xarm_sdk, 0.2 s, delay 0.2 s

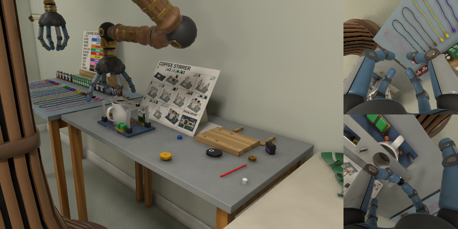R 400 108 132, 0 0 -100, 0 100 0, 14, tips 0 -16 161, 121 0 175, 0 17 161, -121 0 174. L 334 546 326, 0 0 -100, 0 100 0, 48, tips 0 34 179, 34 0 179, 0 -34 179, -34 0 179. Base. Camera -281 -1000 452, 66 68 -31, 72 -69 1
right.set_servo_cartesian([399.6, 108.1, 132.4, -179.8, 0.1, 179.9])
right.set_gripper_position(61)
right.move_thumb(0.0, -16.3, 161.4)
right.move_index(120.7, 0.1, 174.7)
right.move_middle(0.2, 17.3, 161.2)
right.move_ring(-121.0, -0.3, 174.3)
left.set_servo_cartesian([334.2, 546.4, 325.8, -179.8, -0.2, 180.0])
left.set_gripper_position(207)
left.move_thumb(0.0, 33.6, 179.0)
left.move_index(33.7, 0.0, 178.8)
left.move_middle(-0.1, -33.7, 178.6)
left.move_ring(-33.6, 0.0, 179.0)
base.move(0.0, 0.0, 0.0)

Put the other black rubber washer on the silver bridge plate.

right.set_servo_cartesian([399.1, 107.4, 121.4, -179.8, 0.1, 179.9])
right.set_gripper_position(0)
right.move_thumb(0.0, -14.6, 160.3)
right.move_index(120.8, 0.0, 174.7)
right.move_middle(0.2, 15.0, 159.4)
right.move_ring(-121.2, -0.3, 174.0)
left.set_servo_cartesian([334.2, 546.5, 325.7, -179.8, -0.2, 180.0])
left.set_gripper_position(211)
left.move_index(33.3, 0.0, 178.7)
left.move_middle(-0.1, -34.1, 178.8)
left.move_ring(-34.2, 0.0, 178.8)
base.move(0.2, 0.0, 0.0)
